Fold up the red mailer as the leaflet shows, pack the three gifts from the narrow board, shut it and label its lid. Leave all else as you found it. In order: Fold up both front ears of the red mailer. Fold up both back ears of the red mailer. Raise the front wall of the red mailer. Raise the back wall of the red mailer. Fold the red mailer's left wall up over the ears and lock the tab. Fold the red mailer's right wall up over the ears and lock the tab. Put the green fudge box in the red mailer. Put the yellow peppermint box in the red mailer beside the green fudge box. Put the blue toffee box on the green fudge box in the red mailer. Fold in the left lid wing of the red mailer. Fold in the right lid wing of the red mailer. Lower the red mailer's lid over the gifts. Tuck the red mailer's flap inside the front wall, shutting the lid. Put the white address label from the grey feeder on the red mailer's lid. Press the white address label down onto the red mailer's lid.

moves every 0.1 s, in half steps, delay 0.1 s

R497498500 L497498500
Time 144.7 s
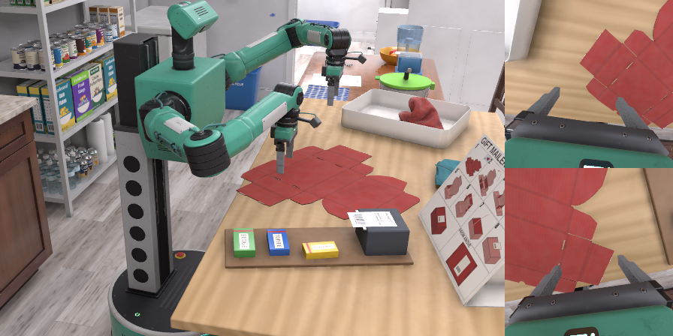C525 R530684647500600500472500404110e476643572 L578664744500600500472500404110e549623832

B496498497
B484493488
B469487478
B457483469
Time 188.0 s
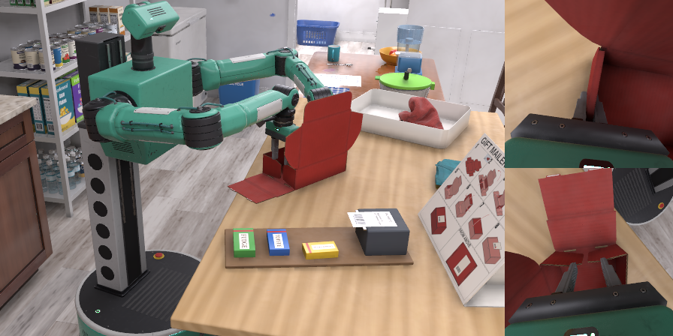C525 R529694677499600501433498574046e471639604 L574708708520595476423500437009e537647810

L505516496475500480500
L504522498
L502530501
L502538501
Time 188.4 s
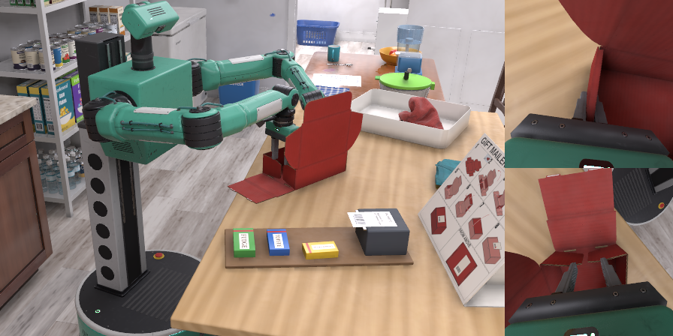C525 R529694677499600501433499574046e471639603 L575709707531588463423500437009e535651817

L502544501e498512506
L502546501
L502546501
L503544500
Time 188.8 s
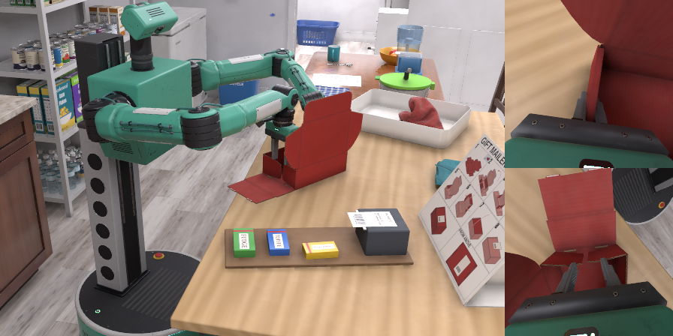C525 R529694677499600501433499574046e471639604 L575710708530588464423501437010e535650816

L503538500
L503518500
L503500500
L503498500
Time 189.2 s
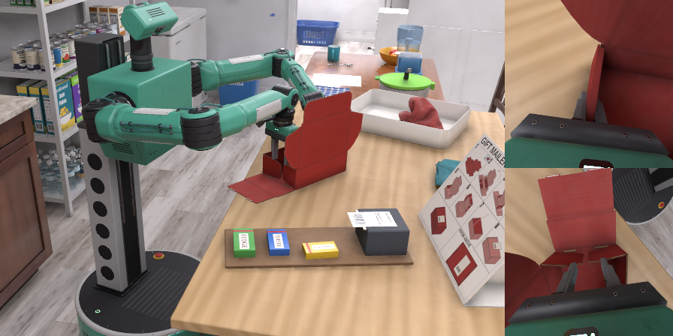C525 R529694677499600501433498574046e471639604 L575710708530589465423501437010e535650816

hold
hold
R490506487497490498500 L500502500495500496490
R480488477497478498497
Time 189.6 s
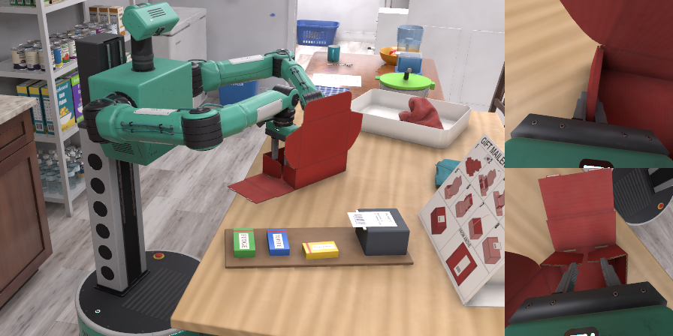C525 R529694677499600501433498574046e471639603 L575709708531588463423500437009e535650817

R473484469498468496500
R469486468500462497496 L500502500
R466494469498460499500
R466496469500462500500
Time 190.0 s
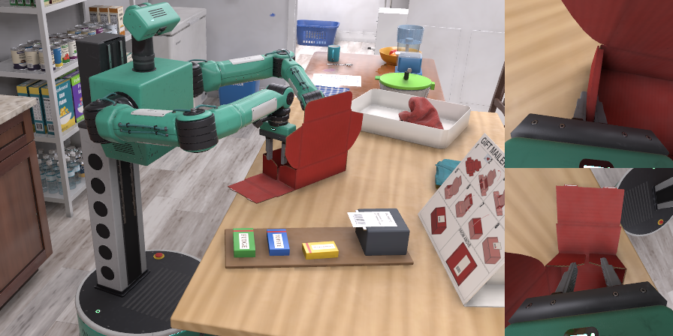C525 R524692671500600500419500558046e467638598 L575709708531587463423500436009e534650817

R466498469502462501500
R466498469500462503496
R468498470499462502500
R468498470500462500500
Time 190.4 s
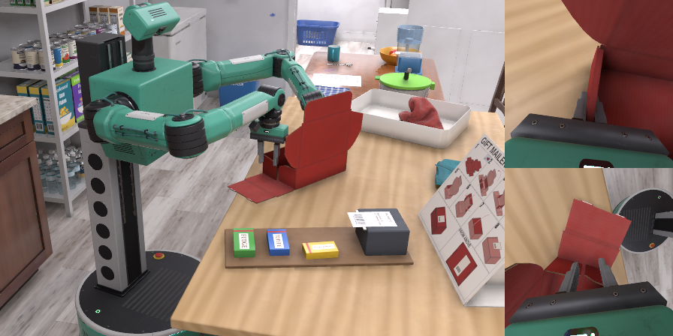C525 R517691665500600500406500533038e461639591 L575709708531587463423500437009e534650817

R466498469500460500500
R467498467500460500496e468504470
R468496470500462500500e468500473
R468498470500462500500
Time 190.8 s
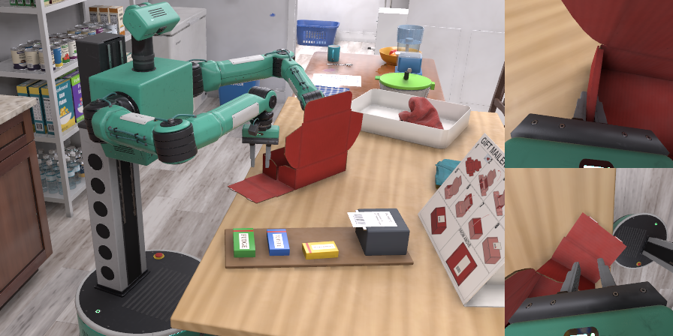C525 R511691658501600500400501505034e454640585 L575709708531587463423500437009e534650817

R466500469500462503500
R466500469500462503497
R466506469500462500500
R466514469500462500500
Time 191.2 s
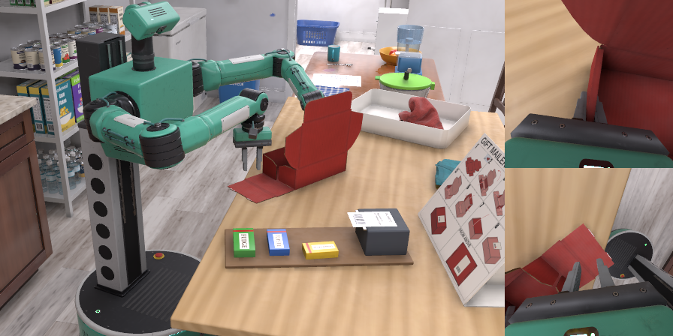C525 R504690652500600500403500477031e447641579 L575709708531588463423500437009e534650817

R465528467500462500500
R463544469499462502500
R460568466499462502500
R463582469500464500500
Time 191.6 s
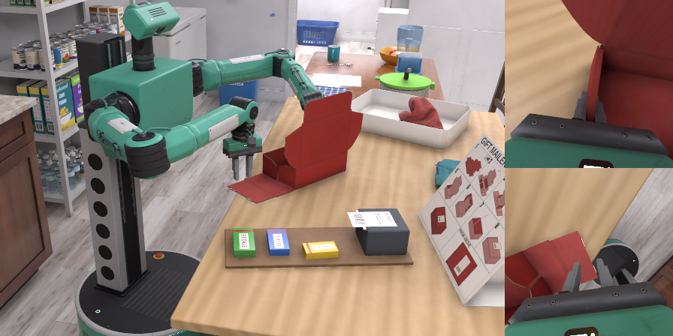C525 R497696645500600500413500451031e438646573 L575709708531587463423500437009e534650817

R476566479500478500500
R489538491500492500500e489514494
R497522500
R499518502
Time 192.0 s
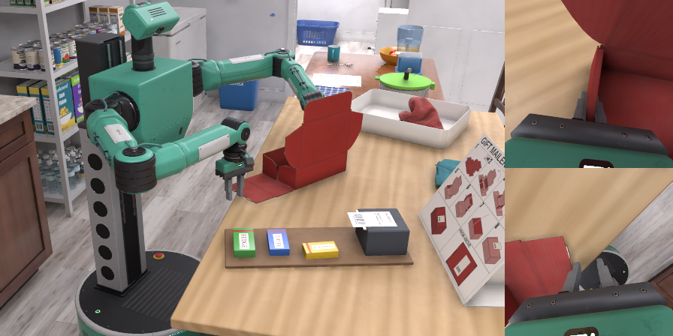C525 R492709640500600500423500437031e432653570 L575709708531587463423500437009e534650817

R499512502
hold
hold
R504506505
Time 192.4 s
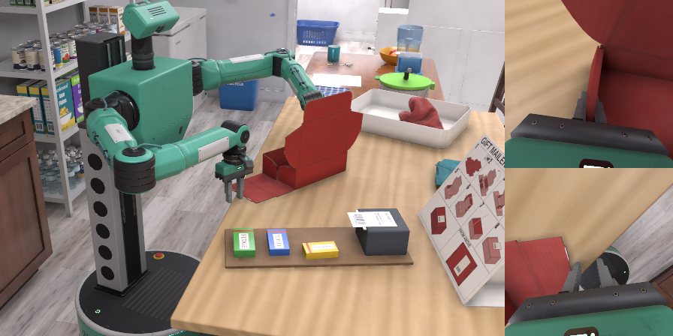C525 R492711641501600500423501437031e432654569 L575709708531587463423500437009e534650817

R510504510
R516506515
R519506518
R516502515
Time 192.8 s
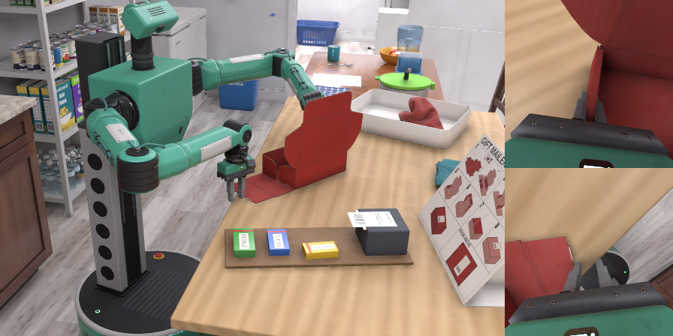C525 R494711642500600500423500437029e434654570 L575709707531587463422501437009e534650817

R508500509
R507494508
R505490506
R499492502
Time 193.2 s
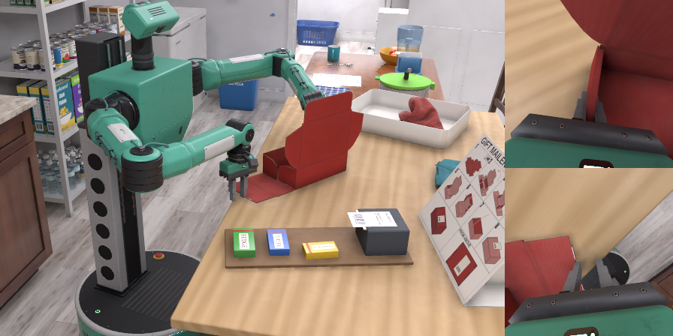C525 R495711643499600499422499437029e436654572 L575709708531588463423501437009e534650817

R492500497
R492506497
R496510499
R502506504
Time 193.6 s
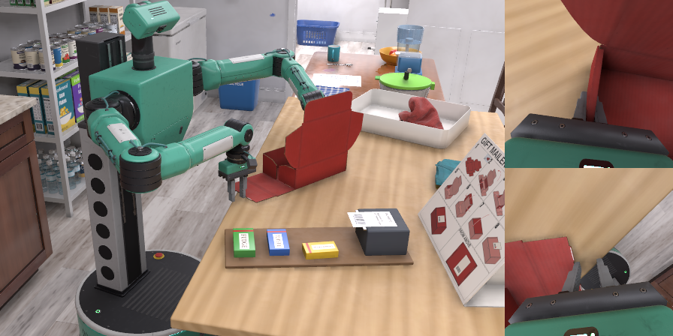C525 R494711643500600500423500437031e435654571 L575709708531588463422500437009e534650817

R508506509
R508502509
R507496508
R508482509
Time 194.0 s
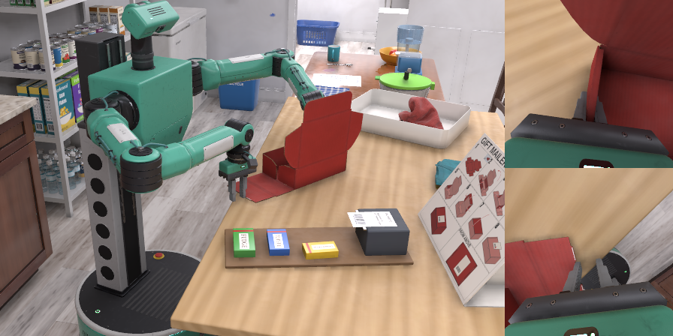C525 R494711643500600500422499437029e436654571 L575709708531588463422501437009e534650817

R510466510
R513458513
R516458515
R524458521
